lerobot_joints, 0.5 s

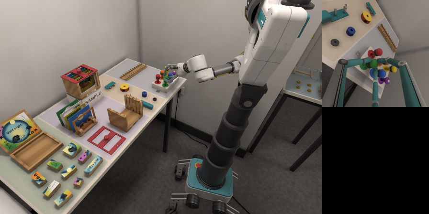R joints -20 33 -31 126 -32 -78 138, 416 -313 909, 65 -38 -66, -15 -91 38, 23, tips 0 -20 199, 10 6 199, -19 11 199. Torso joints 513. Base. Camera 216 709 1595, 16 -72 -68, -97 -25 4
{"j1.pos": -20.4, "j2.pos": 33.4, "j3.pos": -31.3, "j4.pos": 126.0, "j5.pos": -32.4, "j6.pos": -77.5, "j7.pos": 138.0, "grip.pos": 13, "thumb_x.pos": 0.0, "thumb_y.pos": -20.2, "thumb_z.pos": 198.7, "index_x.pos": 10.0, "index_y.pos": 6.4, "index_z.pos": 198.6, "middle_x.pos": -18.6, "middle_y.pos": 11.1, "middle_z.pos": 199.2, "t1.pos": 513.5, "forward.pos": 0.0, "left.pos": 0.0, "turn_left.pos": 0.0}

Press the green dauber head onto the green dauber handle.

{"j1.pos": -20.5, "j2.pos": 33.1, "j3.pos": -31.3, "j4.pos": 124.6, "j5.pos": -32.8, "j6.pos": -76.2, "j7.pos": 138.7, "grip.pos": 4, "thumb_x.pos": 0.0, "thumb_y.pos": -6.9, "thumb_z.pos": 194.6, "index_x.pos": -6.0, "index_y.pos": -2.9, "index_z.pos": 191.6, "middle_x.pos": -1.0, "middle_y.pos": -1.6, "middle_z.pos": 192.1, "t1.pos": 513.5, "forward.pos": 0.0, "left.pos": 0.1, "turn_left.pos": 0.0}
